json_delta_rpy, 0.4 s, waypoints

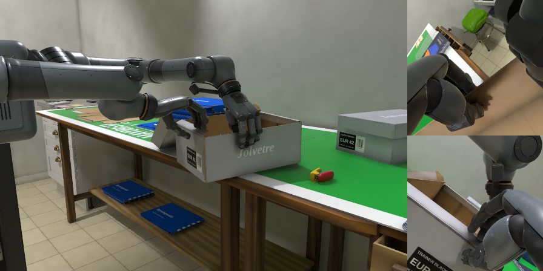R 345 456 992, 10 61 -79, 15 78 61, 23, tips 17 26 123, 25 66 124, 6 65 122, -14 68 121. L 437 555 952, 2 14 -99, -97 23 1, 0, tips 15 -40 122, 24 -52 123, 6 -53 125, -13 -54 121. Camera 1017 -95 1157, -73 65 -21, 66 75 -1

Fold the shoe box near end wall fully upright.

{"right": {"position": {"x": 5.3, "y": 5.8, "z": -19.4}, "rotation": {"roll": -2.7, "pitch": 0.1, "yaw": -0.5}, "grip": 0.00, "thumb": {"thumb_x": 4.3, "thumb_y": 38.4, "thumb_z": -16.6}, "index": {"index_x": -2.1, "index_y": -20.8, "index_z": -6.8}, "middle": {"middle_x": 0.0, "middle_y": -8.1, "middle_z": -1.8}, "ring": {"ring_x": 0.2, "ring_y": -4.5, "ring_z": -0.2}}, "left": {"position": {"x": -0.1, "y": -0.8, "z": -0.8}, "rotation": {"roll": -0.5, "pitch": 0.2, "yaw": 0.3}, "thumb": {"thumb_x": 8.0, "thumb_y": -34.0, "thumb_z": -19.0}, "index": {"index_x": -1.0, "index_y": 17.0, "index_z": -9.0}, "middle": {"middle_x": 0.0, "middle_y": 13.0, "middle_z": -8.0}, "ring": {"ring_x": 1.2, "ring_y": 8.9, "ring_z": -4.1}}}
